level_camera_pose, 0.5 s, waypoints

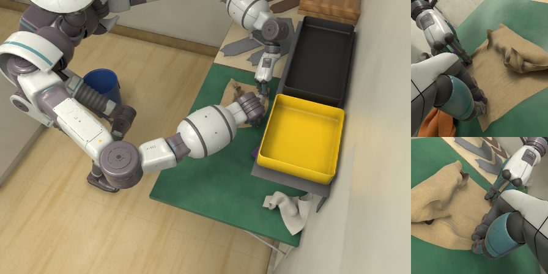R 183 1095 826, 15 99 -1, 32 -4 95, 0, tips 21 44 154, 30 63 155, 5 61 155. L 232 1096 979, 12 99 -7, 33 3 94, 0, tips 21 -47 154, 30 -61 154, 6 -61 155. Base. Camera 1918, -1 83 56, 100 1 0
R546774457515599499532496595000t500500500i500500500m500500500 L558774495512599493533503594000t500500500i500500500m500500500 B500500500

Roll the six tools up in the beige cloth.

R546775456515599499532496595000t503529489i499482492m501492495 L558774495512599493533503594001t503478491i499510494m500504496
